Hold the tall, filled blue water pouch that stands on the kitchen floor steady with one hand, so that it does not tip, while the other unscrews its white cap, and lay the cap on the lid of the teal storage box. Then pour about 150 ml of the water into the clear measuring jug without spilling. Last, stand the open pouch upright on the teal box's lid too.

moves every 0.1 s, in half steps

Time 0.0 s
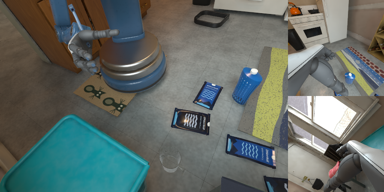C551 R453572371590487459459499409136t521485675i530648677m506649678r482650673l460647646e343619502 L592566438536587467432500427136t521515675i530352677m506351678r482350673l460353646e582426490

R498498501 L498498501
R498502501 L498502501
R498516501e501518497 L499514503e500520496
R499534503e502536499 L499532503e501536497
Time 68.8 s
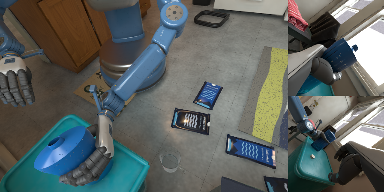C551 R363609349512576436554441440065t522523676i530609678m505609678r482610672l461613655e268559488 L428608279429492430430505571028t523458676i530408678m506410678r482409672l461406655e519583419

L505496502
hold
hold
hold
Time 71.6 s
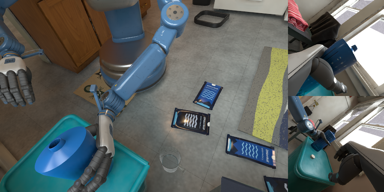C551 R363609349512576436554441440065t522523676i530609678m505609678r482610672l461613655e268559488 L429608279429493430430505571123t521506677i530362678m506362678r482361672l460361650e520583419

hold
hold
hold
hold
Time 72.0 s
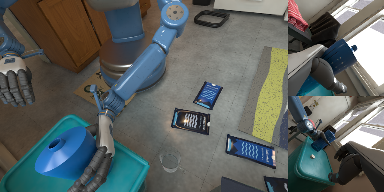C551 R363609349512576436554441440065t522523676i530609678m505609678r482610672l461613655e268559488 L429608279429493430430505571123t521506677i530362678m506362678r482361672l460361650e520583419

hold
hold
hold
hold
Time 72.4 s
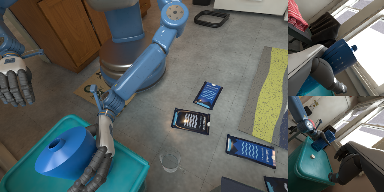C551 R363609349512576436554441440065t522523676i530609678m505609678r482610672l461613655e268559488 L429608279429493430430505571123t521506677i530362678m506362678r482361672l460361650e520583419

hold
hold
hold
hold
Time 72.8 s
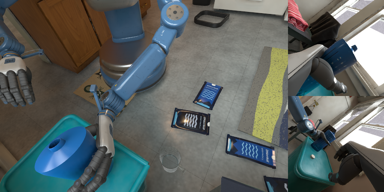C551 R363609349512576436554441440065t522523676i530609678m505609678r482610672l461613655e268559488 L429608279429493430430505571123t521506677i530362678m506362678r482361672l460361650e520583419

L503496503
L508496509
L519494518
L526494526
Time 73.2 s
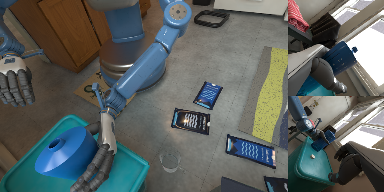C551 R363609349512576436554441440065t522523676i530609678m505609678r482610672l461613655e268559488 L431608281429493430429505571123t521506677i530362678m506362678r482361672l460361650e523583419

L534492533
L543492542e558498514
L552490549
L560488557
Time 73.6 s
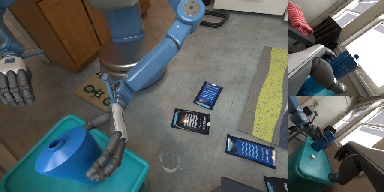C551 R363609349513576436554441440065t522523676i530609678m505609678r482610672l461613655e268558488 L441606290430493429429505570123t521506677i530362678m506362678r482361672l460361650e537583423

L562486562
L565482563
L564476561
L561470560
